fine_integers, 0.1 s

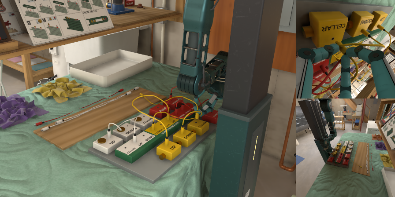R 115 -115 900, 27 67 -69, 25 64 73, 12, tips 0 -23 153, 9 5 150, -8 5 149. Base. Camera -465 1075 1549, 53 -74 -42, -81 -59 2
11541,-11472,89987,5043,27086,11614,1208,0,-2340,15258,875,505,14951,-824,476,14946,0,0,0

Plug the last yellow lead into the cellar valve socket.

11745,-11660,90020,5079,27078,11569,0,0,-2397,15272,-425,-195,14149,459,-214,14150,-13,0,-4
